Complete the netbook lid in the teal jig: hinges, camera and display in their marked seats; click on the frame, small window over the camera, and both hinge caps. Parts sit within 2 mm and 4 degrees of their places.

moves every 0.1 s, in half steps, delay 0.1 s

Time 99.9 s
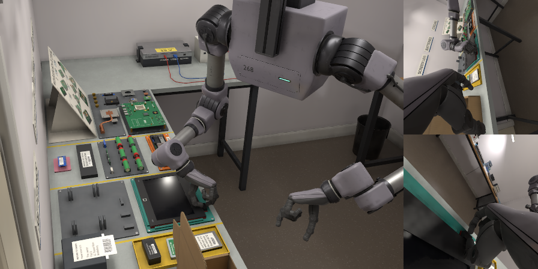C531 R514744540510589456599497515001t515533609i522556610m505544568r488542560l473539554e519689622 L572713484465582454580500441049t515497625i524410626m505457575r489460567l473462560e678649514

hold
Rt500498500i500502500
Ri500502500
Rt500496500i500503500
Rt500494500i501507500m500500502r500499502l500500502
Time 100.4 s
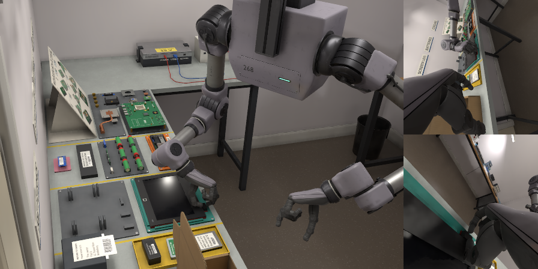C531 R514744540510589456599497515004t515532609i522558610m505544568r488542560l473539554e519689622 L572713484465582454580500441049t515497625i524410626m505457575r489460567l473462560e678649514

Rt500495500m500500504r500499504l500499503
Rt500498500m500500505r500499505l500499504
hold
R500496500m500500502
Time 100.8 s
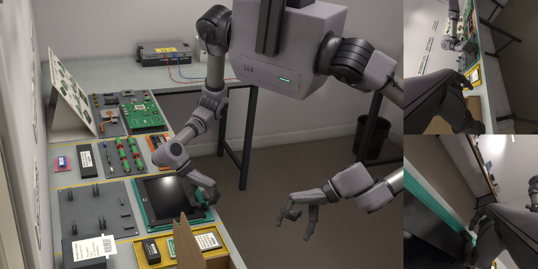C531 R514744540510589456599497515012t515527609i522565610m505544572r489540564l473538558e519689622 L572713484465582454580500441049t515497625i524410626m505457575r489460567l473462560e678649514

R500490500502500500500m500500501r500500501l500500501
R496486499506502501500t500501500m500500501
R489484495511506505500
R481490493519508507500
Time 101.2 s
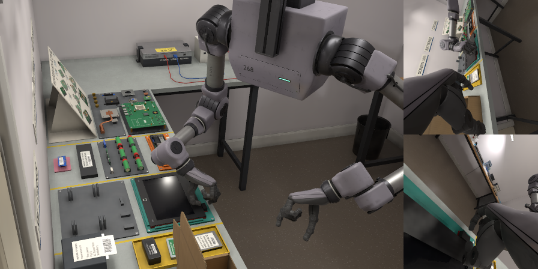C531 R513742540509591459599497514012t515527609i522565610m505544574r489540566l473538559e519689622 L572713484465582454580500441049t515497625i524410626m505457575r489460567l473462560e678649514

R477498492525510508500
R479502493521510505500
R487502495516508504500
hold
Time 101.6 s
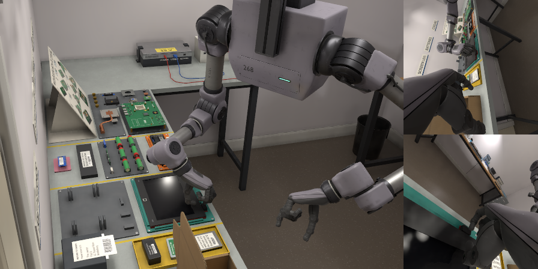C531 R509741539502596472600500507011t515528609i522565610m505544574r489540566l473538559e517690617 L572713484465582454580500441049t515497625i524410626m505457575r489460567l473462560e678649514

R498500500
hold
hold
R500504500
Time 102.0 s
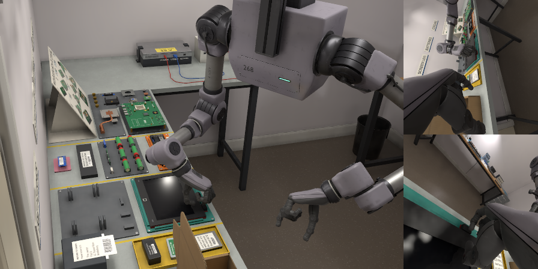C531 R508741539501597474600501506011t515528609i522565610m505544574r489540566l473538559e516690616 L572713484465582454580500441049t515497625i524410626m505457575r489460567l473462560e678649514

R500510500502498500500
R500516500
R500518500
R500520500
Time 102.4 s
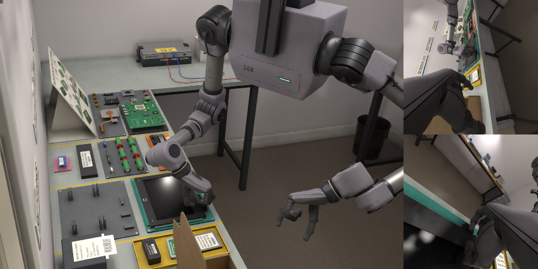C531 R508743539501597475600500507011t515528609i522564609m505544574r489540566l473538559e517691615 L572713484465582454580500441049t515497625i524410626m505457575r489460567l473462560e678649514

R498524501
R498524501i500501503
R498526501i500502505
R498526501
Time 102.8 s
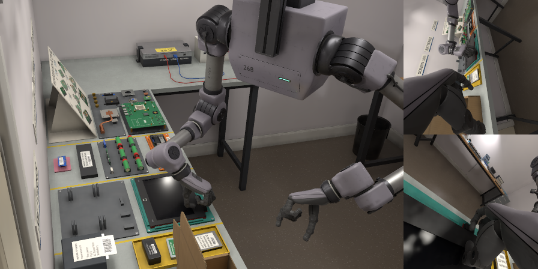C531 R508744539503597475600499507011t515528608i522563606m505544574r489540566l473538559e517691615 L572713484465582454580500441049t515497625i524410626m505457575r489460567l473462560e678649514

Rt500501501i500502507
Ri500503507
Ri500503508
Rt501501501i500504508
R496528501i500505509
R496530501
R496532501i500506509
R496534501
R496536501t501502501
hold
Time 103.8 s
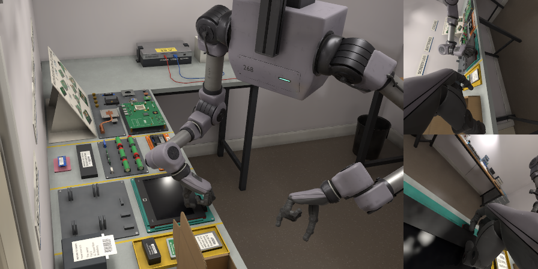C531 R509744539504597476600498507010t515528608i522563607m505544574r489540566l473538559e516691615 L572713484465582454580500441049t515497625i524410626m505457575r489460567l473462560e678649514

Ri500507509
hold
R498534501
R498528501
R498520501
R498504501
R498486501t500499500
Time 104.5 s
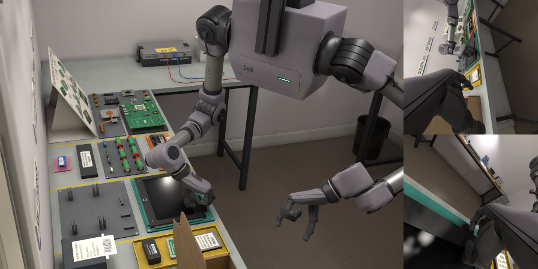C531 R509744539503597476600498507009t516529609i522563608m505544574r489540566l473538559e516691615 L572713484465582454580500441049t515497625i524410626m505457575r489460567l473462560e678649514

R500466506t500499499
R505450512i500504503
R507434522t500497499i500500496
R509428531t499493500i500502494
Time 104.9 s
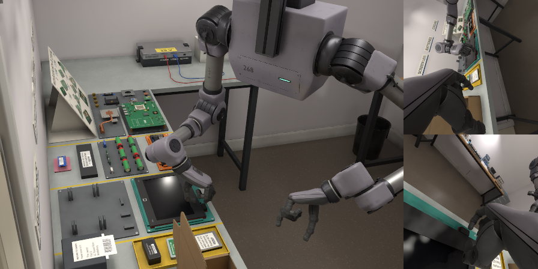C531 R509737540501597475600500507012t516529609i523569616m505544574r489540566l473538559e516690617 L572713484465582454580500441049t515497625i524410626m505457575r489460567l473462560e678649514

R510426535t500490501i501506495
R512432534t500489500i501509498
R508448527t500489504i501510504
R506466518t500489509i501510509
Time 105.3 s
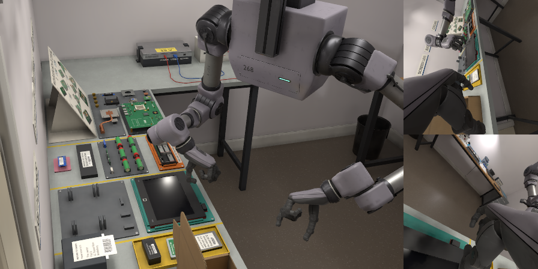C531 R511722547501597475600501507025t516519609i523574610m505544574r489540566l473538559e514688624 L572713484465582454580500441049t515497625i524410626m505457575r489460567l473462560e678649514

R502484509t500489513i501510513
Rt500492511i501508511
hold
hold
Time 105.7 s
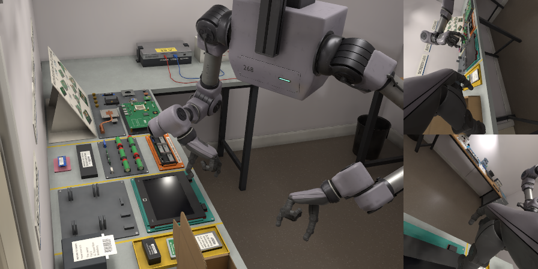C531 R511718549501597475600501507046t515505622i524589624m505544574r489540566l473538559e513687627 L572713484465582454580500441049t515497625i524410626m505457575r489460567l473462560e678649514

Rt500499501
hold
hold
hold
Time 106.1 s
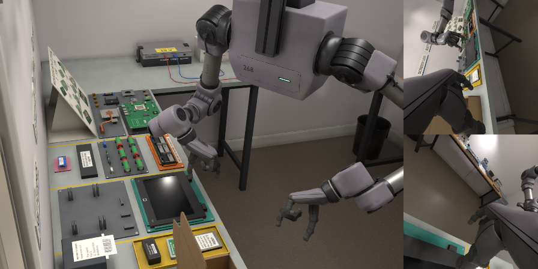C531 R511718549501597475600501507048t515503625i524590626m505544574r489540566l473538559e513687626 L572713484465582454580500441049t515497625i524410626m505457575r489460567l473462560e678649514

hold
hold
hold
hold
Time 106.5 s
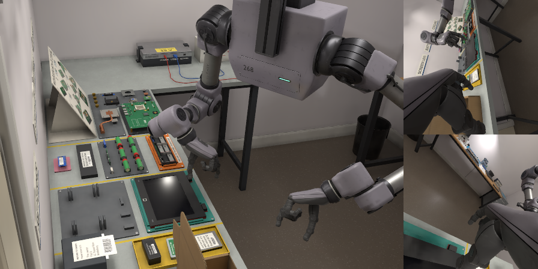C531 R511718549501597475600501507049t515503625i524590626m505544574r489540566l473538559e513687626 L572713484465582454580500441049t515497625i524410626m505457575r489460567l473462560e678649514

hold
hold
hold
hold
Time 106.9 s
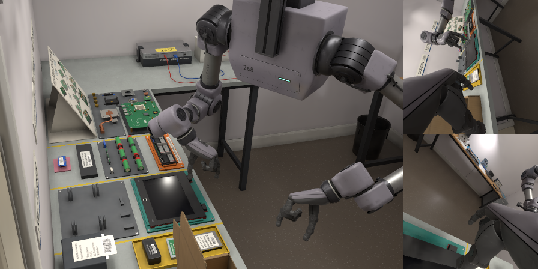C531 R511718549501597475600501507049t515503625i524590626m505544574r489540566l473538559e513687626 L572713484465582454580500441049t515497625i524410626m505457575r489460567l473462560e678649514

done
